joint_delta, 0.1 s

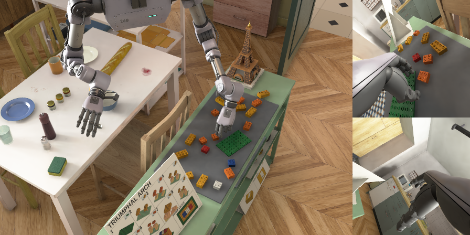R joints -17 17 137 152 53 -161, 453 -291 1193, 54 -45 -71, 79 -1 61, 96, tips 15 -12 123, 26 105 124, 5 106 125, -16 106 122, -40 102 103. L joints -18 20 91 51 -48 -57, 314 323 854, 0 1 -100, -75 66 0, 48, tips 15 -15 124, 23 -78 125, 5 -78 125, -11 -40 66, -27 -38 59. Torso joints 693. Base. Camera 1556 -209 2356, -67 16 -72, 26 97 -3

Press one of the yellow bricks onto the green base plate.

R500501500500500501500 L519495494530434411499t500500500i500500500m500500500r500500500l500500500 B500500500
